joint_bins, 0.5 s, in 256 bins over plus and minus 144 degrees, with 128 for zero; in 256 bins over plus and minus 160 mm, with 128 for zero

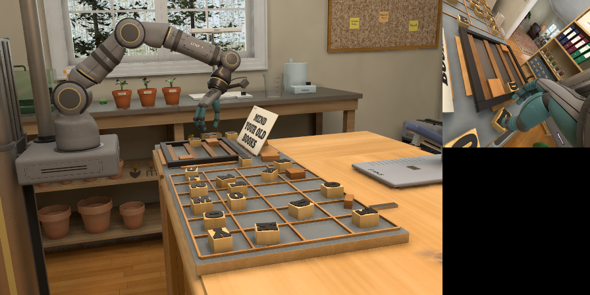R joints 4 39 -1 76 -20 97 148, 461 -104 70, 0 0 -100, -87 -50 0, 38, tips 12 14 104, 18 65 105, 3 64 105. Torso joints 533. Base. Camera 222 -1319 297, 21 95 -23, 97 -23 -4

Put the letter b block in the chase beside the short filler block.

129 128 130 128 127 128 129 121 128 128 128 128 128 128 128 128 128 128 128 128 128
